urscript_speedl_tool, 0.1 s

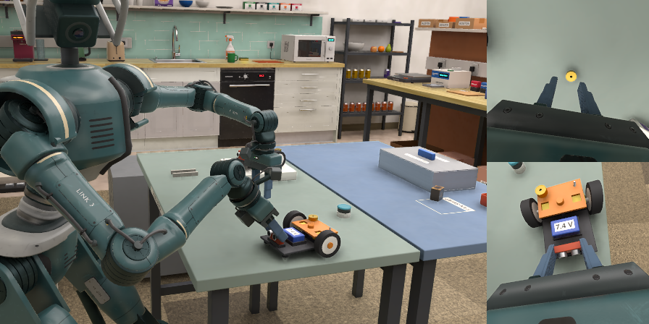R 90 482 1121, 55 77 31, 48 1 -88, 45. L 65 476 1394, 0 100 0, -63 0 78, 40. Base. Camera 535, 1 27 96, 100 -3 0

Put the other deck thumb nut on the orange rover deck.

speedl(in_tool([0.000, 0.000, 0.000, 0.00, 0.00, 0.00]), a=5) # right
rq_move(160) # right
speedl(in_tool([0.007, 0.011, 0.020, -0.02, -0.03, -0.05]), a=5) # left
rq_move(163) # left
set_base([0.000, 0.000, 0.00])
